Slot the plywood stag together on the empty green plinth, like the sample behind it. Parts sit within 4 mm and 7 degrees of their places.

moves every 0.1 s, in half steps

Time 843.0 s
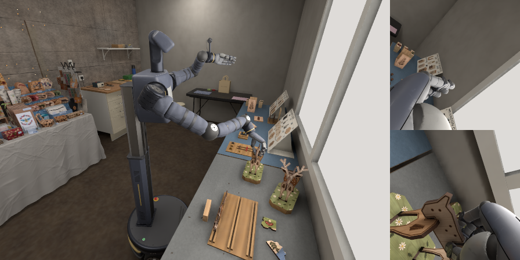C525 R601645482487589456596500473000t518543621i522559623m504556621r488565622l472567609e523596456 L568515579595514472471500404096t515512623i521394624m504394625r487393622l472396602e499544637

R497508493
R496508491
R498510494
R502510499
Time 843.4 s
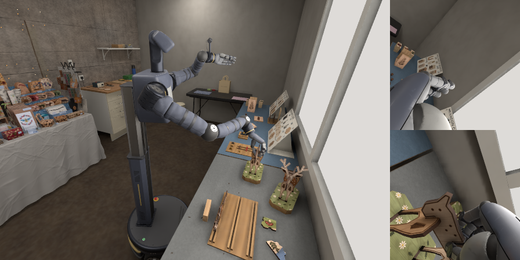C525 R601646482487589456596501473000t518543621i522559623m504557621r488565622l472567609e523597456 L568515579595514472471500404096t515512623i521394624m504394625r487393622l472396602e499544637

R501510502
R500508506
R500512506
R500514504
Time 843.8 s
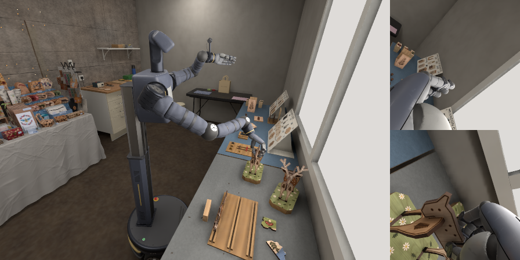C525 R601647483487589456596501473000t518543621i523559623m504556621r488565622l472567609e523597458 L568515579595514472471500404096t515512623i521394624m504394625r487393622l472396602e499544637

R501514502
R501512502e503496501
R499510503e504492499
R500510500e504494499
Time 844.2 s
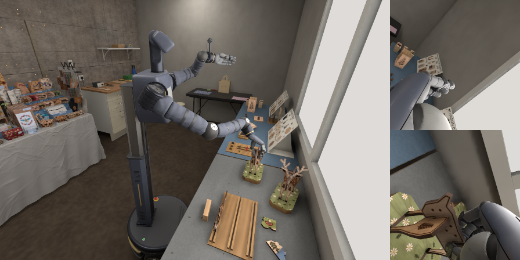C525 R601649483487589456596500473000t518543621i522559623m504557621r488565622l472567609e523596458 L568515579595514472471500404096t515512623i521394624m504394625r487393622l472396602e499544637

Re502498499
hold
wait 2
Rt501514494i499493498m500494498
R499506498t500505498i500498499m500498499
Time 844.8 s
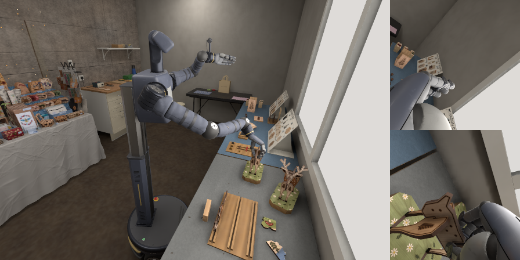C525 R601649483488589456596500473000t517543621i522559623m504557621r488565622l472567609e523595458 L567515579595514472471500404096t515512623i521394624m504394625r487393622l472396602e499544637

R499494498t500499500i500501500m500501500r500501500l500501500
R499476498t500498500i500502500m500502500r500502500l500502500
R499458498i500501500r500501500l500499500
R499444498r500499500l500499500
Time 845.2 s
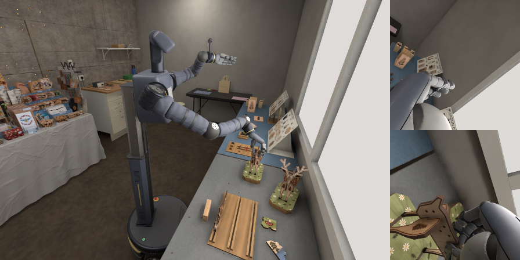C525 R601645483487589456596501473005t517540622i522561623m504559621r488567622l472568609e524594456 L568515579595514472471500404096t515512623i521394624m504394625r487393622l472396602e499544637

R497434493i500499500m500499500
R496424484498498501500r500499500
R492426469t499493502i499500501m500502502
R487434456t498491502i499502501m500504502
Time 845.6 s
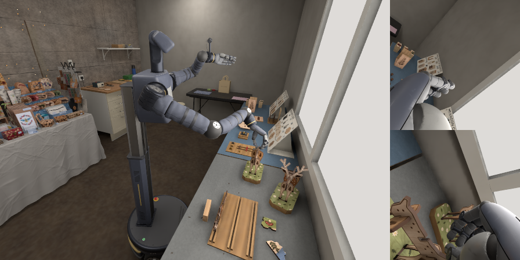C525 R600630480488588455597500474005t517539622i522561623m504558622r488566622l472567609e526591450 L568515579595514472471500404096t515512623i521394624m504394625r487393622l472396602e499544637

R477450440t498491502i499503502m500505503e496490429
R465462428t499494501m500504502
R455478417500498500500i500502501
R448490411m500502501
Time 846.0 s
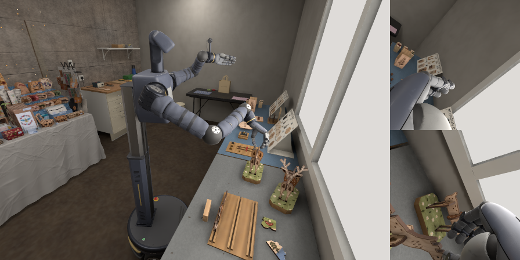C525 R594621465488589455597500475019t515530624i521564625m504564625r488566622l472567609e523591433 L568515579595514472471500404096t515512623i521394624m504394625r487393622l472396602e499544637

R442504411
R439514415
R437522417
R436528420e435506416
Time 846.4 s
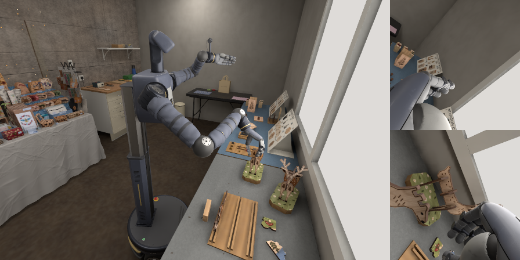C525 R581624446489589455597500475020t515530624i521564625m504565625r488566622l472567609e511595413 L568515579595514471471500404096t515512623i521394624m504394625r487393622l472396602e499544637

R433532423500498500500
R431538424
R432540426
R434544429499498503500
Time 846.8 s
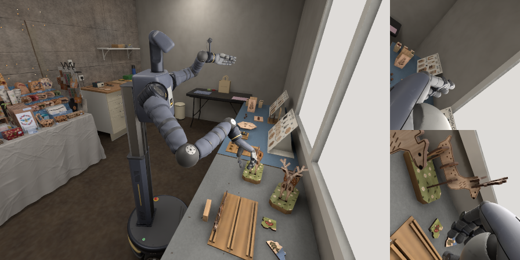C525 R566631430489589455597500476020t515530624i521564625m504565625r488566622l472567609e495595397 L568515579595514472471500404096t515512623i521394624m504394625r487393622l472396602e499544637

R434548431
R435550433
R436554435500500500500
R437556437
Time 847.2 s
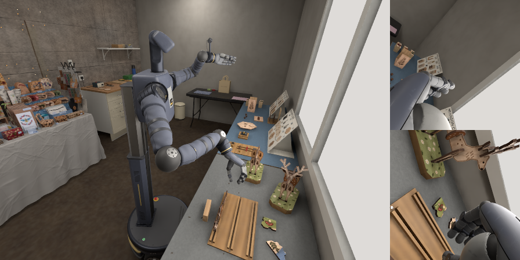C525 R552642415489588454597500478020t515530624i521564625m504565625r488566622l472567609e477591385 L568515579595514472471500404096t515512623i521394624m504394625r487393622l472396602e499544637

R440558440
R447556446
R457552457500498500500
R467544466
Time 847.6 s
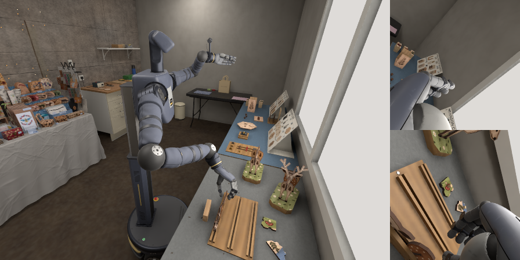C525 R541654404490588454598500478020t515530624i521564625m504565625r488566622l472567609e465585379 L568515579595514472471500404096t515512623i521394624m504394625r487393622l472396602e499544637

R479532478e489488494
R489524489
R499512496
R498506501
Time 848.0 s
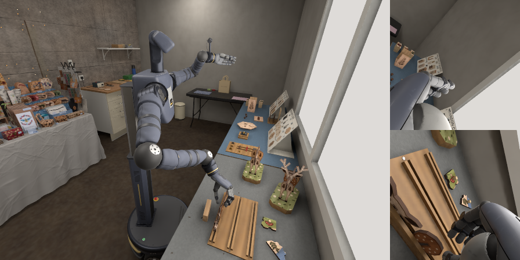C525 R538659401490588454598500479020t515530624i521564625m504565625r488566622l472567609e464583378 L568515579595514472471500404096t515512623i521394624m504394625r487393622l472396602e499544637

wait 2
R500500500
hold
R500502500
R500512500
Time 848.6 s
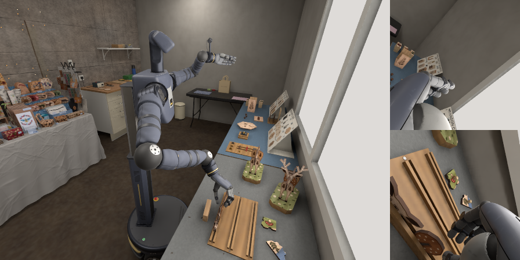C525 R538660401490588454598500479020t515530624i521564625m504565625r488566622l472567609e464583378 L568515579595514472471500404096t515512623i521394624m504394625r487393622l472396602e499544637

R499524498
R499530498
R502532499
R501526502
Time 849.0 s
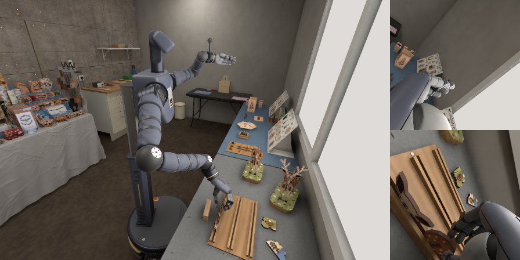C525 R538667401490588454598500478020t515530624i521564625m504565625r488566622l472567609e464587380 L568515579595514472471500404096t515512623i521394624m504394625r487393622l472396602e499544637

R500518500
hold
hold
hold
Rt500509500i500491498m500492497
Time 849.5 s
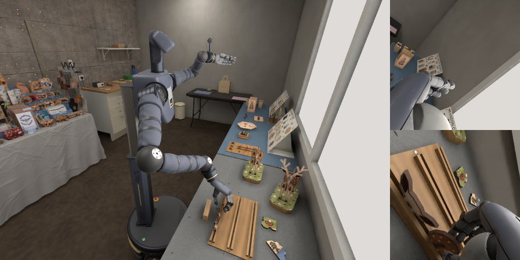C525 R538668401490588454598500479020t515530624i521564625m504565625r488566622l472567609e464588380 L568515579595514472471500404096t515512623i521394624m504394625r487393622l472396602e499544637

Rt502516496i500491497m500491496
Rt502517496i500491497m500491496
Rt503518494i499491497m501491496
Rt503519492i499491496m501492495
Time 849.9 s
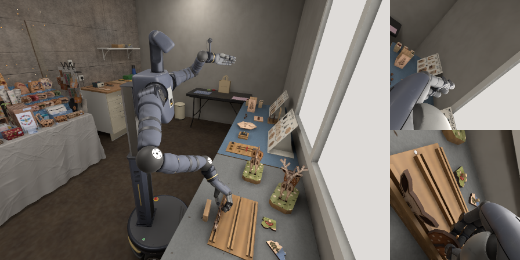C525 R538668401490588454598500479001t517541623i522558624m504556622r488566622l472567609e464588380 L568515579595514472471500404096t515512623i521394624m504394625r487393622l472396602e499544637

Rt503520490
hold
hold
Rm500492496
Rt502518491
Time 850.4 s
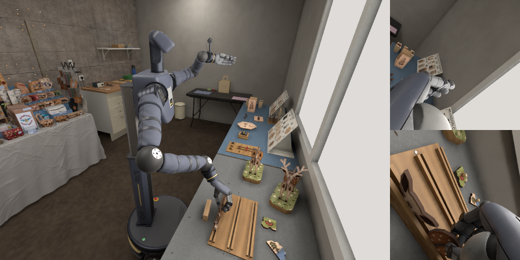C525 R538668401490588454598500479000t517542622i521558623m504556621r488566622l472567609e464588380 L568515579595514472471500404096t515512623i521394624m504394625r487393622l472396602e499544637

R500500500
hold
R500498500
R502488499
R506474500500498500500
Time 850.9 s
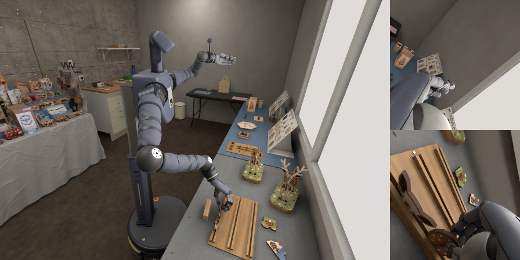C525 R538666401490588454598500479000t517542622i521558623m504556621r488566622l472567609e464587380 L568515579595514472471500404096t515512623i521394624m504394625r487393622l472396602e499544637

R516464502500492500500
R531458507500486500500
R549454520500480500500
R559452535502474499500
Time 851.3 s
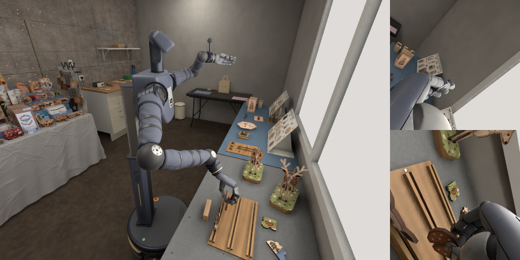C525 R546657403495588453600500491000t517542621i521559623m504556621r488566622l472567609e466585379 L568515579595514472471500404096t515512623i521394624m504394625r487393622l472396602e499544637

R562448553503468501500
R558442565501466502500
R550438573500464500500e535496508
R542438574502462499500
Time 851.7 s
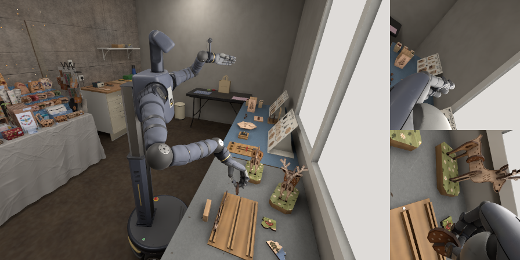C525 R558645417507589454599501516000t517542621i521559624m504556621r488566622l472567609e473585381 L568515579595514472471500404096t515512623i521394624m504394625r487393622l472396602e499544637

R535438574502462499500
R533440573502462499500
R530440572502462499500
R530442572503462501500
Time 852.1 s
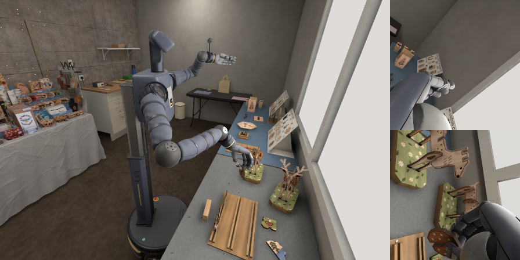C525 R566632433519589459590501544000t517542621i521559624m504556621r488566622l472567609e480584383 L568515579595514472471500404096t515512623i521394624m504394625r487393622l472396602e499544637

R530442572503462501500
R531444574502462499500
R533446573502462499500
R535448574500462500500
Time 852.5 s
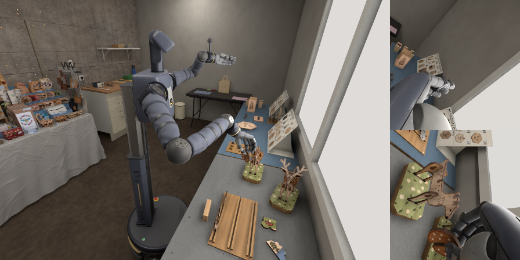C525 R573620450530590467574501567000t518542621i521559624m504556621r488566622l472567609e489583387 L568515579595514472471500404096t515512623i521394624m504394625r487393622l472396602e499544637

R539452577500462500500
R544460579503462501500
R550470579503462501500e562490544
R555482580502462499500e563490551
